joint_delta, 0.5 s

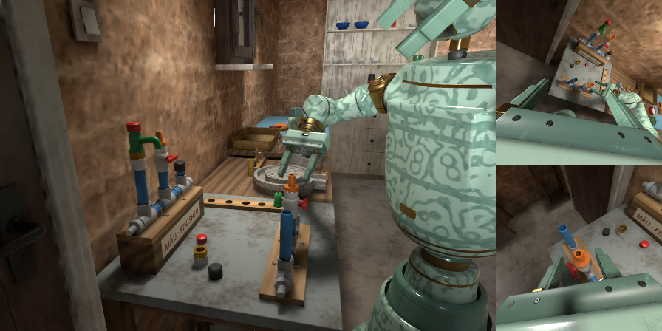R joints 67 41 -61 135 72 -89 -114, 461 -53 982, 52 51 -69, 69 -72 -1, 58. L joints 115 61 -48 110 -109 117 9, 436 237 1285, 48 -48 -73, -32 -87 36, 110. Torso joints 277. Base. Camera 729 627 1242, -21 -93 -31, -98 22 -1

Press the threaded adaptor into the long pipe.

R555508531457507474563500 B500500500
